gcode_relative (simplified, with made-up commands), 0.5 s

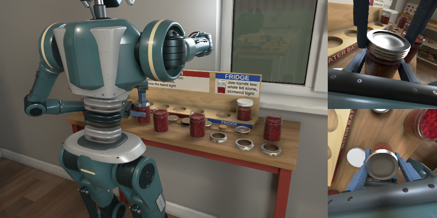R 346 82 111, -1 1 -100, -73 -68 0, 72. L 349 74 61, 37 -91 -17, -93 -38 0, 68. Base. Camera -656 -590 531, 82 45 -36, 47 -88 -5

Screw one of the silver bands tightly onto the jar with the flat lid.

T1 G91 G1 X0.6 Y-0.2 Z-1.3 A-0.7 B-0.2 C-59.7 S61.3
T2 G91 G1 X0.7 Y-0.2 Z-0.2 A-0.1 B-0.5 C7.7 S57.4
